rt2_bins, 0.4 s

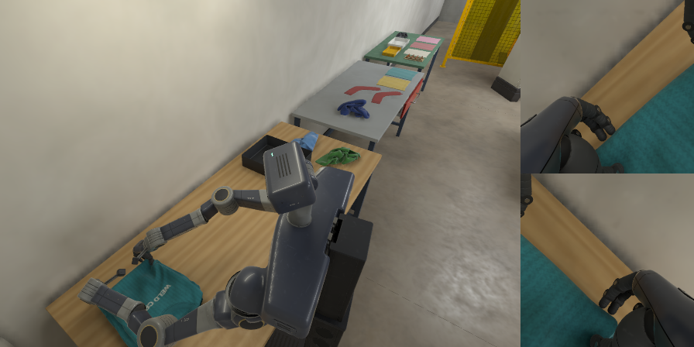R 679 69 869, -2 0 -100, 100 -4 -2, 34, tips 15 22 124, 24 71 125, 6 71 125, -10 41 66, -22 39 59. L 717 271 868, -2 1 -100, -95 31 2, 36, tips 14 -20 124, 23 -71 125, 6 -71 125, -10 -40 66, -21 -39 59. Base. Camera -87 532 1987, 32 -70 -64, -91 -41 0

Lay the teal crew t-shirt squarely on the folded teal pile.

0 140 126 137 129 112 128 134 128 125 128 128 131 128 128 132 128 128 128 128 128 128 128 140 126 137 123 114 128 132 129 130 128 128 123 128 128 123 128 128 128 128 128 128 128 128 128 128
